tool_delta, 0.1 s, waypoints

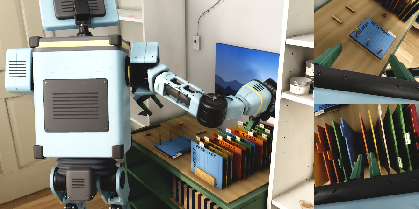R 383 619 1370, -25 91 34, 82 1 57, 12. L -34 640 1678, 63 70 -35, -48 -1 -88, 110. Base. Camera 817, -1 34 94, 100 4 0

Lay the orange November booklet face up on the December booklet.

R498501500499499500500 L500499500500499500500 B500500500
